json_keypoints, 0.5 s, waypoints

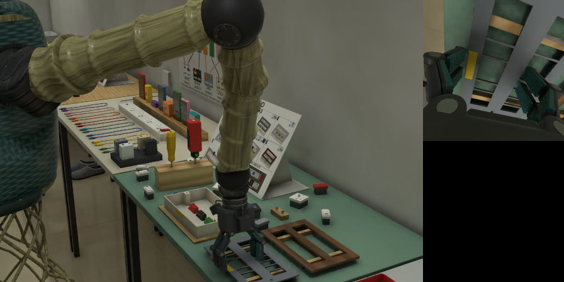R 436 -511 24, -2 -13 -99, 98 -21 0, 94. Base. Camera -431 -1473 789, 60 73 -32, 77 -64 -2
{"arm": {"points": [438.8, -495.9, 143.5, 380.3, -499.0, 24.3, 491.5, -523.0, 24.6]}, "base": [0.0, 0.0, 0.000]}

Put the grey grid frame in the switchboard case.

{"arm": {"points": [439.4, -495.9, 148.5, 388.8, -500.7, 29.5, 483.7, -521.2, 29.5]}}
